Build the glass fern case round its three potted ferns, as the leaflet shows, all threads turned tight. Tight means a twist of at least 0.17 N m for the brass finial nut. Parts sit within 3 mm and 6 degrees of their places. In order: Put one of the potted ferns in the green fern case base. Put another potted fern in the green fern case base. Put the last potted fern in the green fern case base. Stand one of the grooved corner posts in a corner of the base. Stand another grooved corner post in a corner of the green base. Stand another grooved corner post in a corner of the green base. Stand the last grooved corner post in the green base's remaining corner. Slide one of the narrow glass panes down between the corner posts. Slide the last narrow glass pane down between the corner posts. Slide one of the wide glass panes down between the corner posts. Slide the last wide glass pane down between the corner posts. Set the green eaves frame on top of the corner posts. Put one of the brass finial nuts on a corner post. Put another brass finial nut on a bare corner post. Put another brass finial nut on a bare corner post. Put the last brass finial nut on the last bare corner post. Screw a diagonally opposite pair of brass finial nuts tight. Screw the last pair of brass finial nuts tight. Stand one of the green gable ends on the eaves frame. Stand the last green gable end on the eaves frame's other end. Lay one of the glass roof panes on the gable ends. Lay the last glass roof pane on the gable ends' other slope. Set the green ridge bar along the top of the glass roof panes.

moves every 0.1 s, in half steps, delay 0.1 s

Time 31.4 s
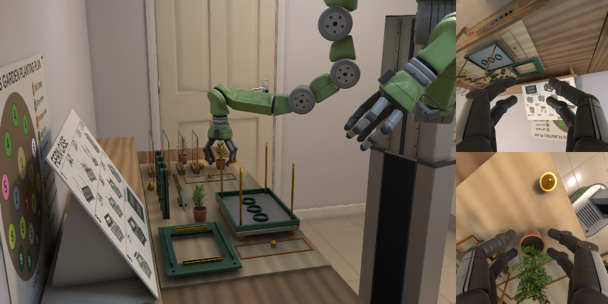C516 R492630671500600500596500471052t518466647i518534646m482534646r482466646e567567653 L565557475437577512481500402052t518534647i518467646m482467646r482534646e627550529

Rt500509500i500492500m500492500r500508500
Rt500512500i500488500m500489500r500512500
Rt500512500i500488500m500489500r500512500
Rt500512500i500489500m500489500r500511500
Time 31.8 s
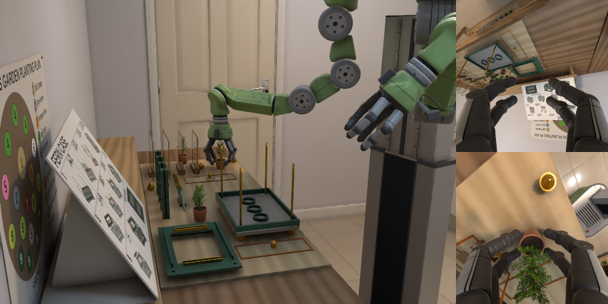C516 R492630671500600500596500471033t518476647i518525646m482525646r482475646e567567653 L565557475437577512481500402052t518534647i518467646m482467646r482534646e627550529

Rt500505500i500490500m500490500r500510500
Rt500502500i500495500m500496500r500504500
Rt500504499i500497499m500497499r500502499
Rt500509497i500492497m500492497r500508497
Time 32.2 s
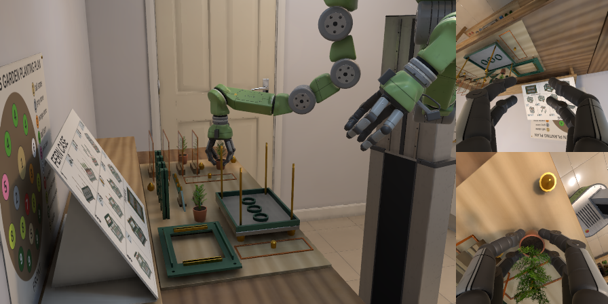C516 R492630671500600500596500471020t518482647i518518647m482519647r482481647e567567653 L565557475437577512481500402052t518534647i518467646m482467646r482534646e627550529

Rt500513495i500486494m500485494r500515494
R501496502t500513494i500484493m500483493r500516493
R502476499t500512495r500515494
R502452496i500484494
